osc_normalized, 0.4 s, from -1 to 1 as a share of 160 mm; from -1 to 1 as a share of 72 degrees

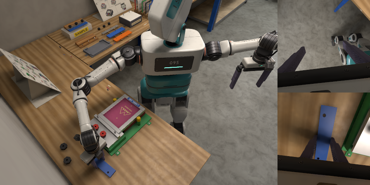R 512 -429 13, 0 0 -100, -76 66 0, 44. L 279 349 289, 0 0 -100, 0 -100 0, 128. Base. Camera 932 -223 1026, -66 3 -75, 7 100 -2

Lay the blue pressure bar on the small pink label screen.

[0.000, 0.002, 0.166, 0.000, 0.000, 0.000, 0.48, 0.000, 0.000, 0.000, 0.000, 0.000, 0.000, -1.00, 0.000, 0.000, 0.000]
